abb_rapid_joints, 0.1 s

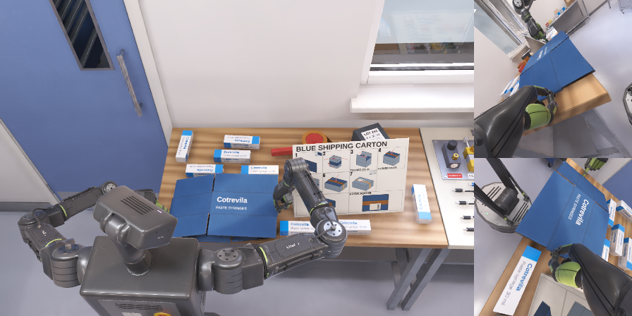R joints 62 64 -69 88 87 -80 -59, 441 -398 910, -8 -44 -89, 15 88 -45, 0, tips 33 78 94, 27 99 126, 6 40 64, -10 38 59, -22 37 54. L joints 54 49 -82 85 118 -40 -73, 456 149 819, 4 -21 -98, -17 96 -21, 0, tips 33 -78 95, 28 -101 125, 5 -40 64, -10 -38 59, -22 -38 55. Torso joints 471. Base. Camera -437 -349 2331, 61 10 -79, 7 -100 -7
T_ROB_R: MoveAbsJ [61.6,64.4,-69.1,88.1,87.2,-79.6,-59.0], vmax, fine, tool0;
T_ROB_R: g_MoveTo 0.0;
T_ROB_R: Set_thumb [32.6,78.0,94.0];
T_ROB_R: Set_index [27.5,99.4,125.7];
T_ROB_R: Set_middle [5.6,40.2,64.1];
T_ROB_R: Set_ring [-9.6,38.1,59.0];
T_ROB_R: Set_little [-21.8,37.5,54.3];
T_ROB_L: MoveAbsJ [54.3,49.1,-82.3,85.1,118.4,-39.9,-72.9], vmax, fine, tool0;
T_ROB_L: g_MoveTo 0.0;
T_ROB_L: Set_thumb [33.1,-78.0,94.6];
T_ROB_L: Set_index [28.0,-101.3,125.2];
T_ROB_L: Set_middle [5.4,-40.3,64.1];
T_ROB_L: Set_ring [-9.6,-38.0,59.1];
T_ROB_L: Set_little [-21.9,-37.5,54.8];
Set_torso [470.8];
Set_base [0.0,0.0,0.0];

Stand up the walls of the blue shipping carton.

T_ROB_R: MoveAbsJ [61.6,64.0,-68.8,88.5,88.5,-79.3,-58.5], vmax, fine, tool0;
T_ROB_R: g_MoveTo 0.1;
T_ROB_R: Set_thumb [32.5,78.0,94.0];
T_ROB_R: Set_index [31.5,133.4,106.7];
T_ROB_R: Set_ring [-9.6,38.1,58.9];
T_ROB_R: Set_little [-21.6,37.2,54.7];
T_ROB_L: MoveAbsJ [55.0,47.7,-84.1,85.6,116.1,-38.7,-70.1], vmax, fine, tool0;
T_ROB_L: Set_thumb [33.1,-77.9,94.6];
T_ROB_L: Set_index [32.1,-133.2,107.7];
T_ROB_L: Set_middle [5.4,-40.3,64.0];
T_ROB_L: Set_ring [-9.7,-38.1,59.0];
T_ROB_L: Set_little [-21.2,-37.1,54.8];
Set_base [-0.2,0.0,0.0];
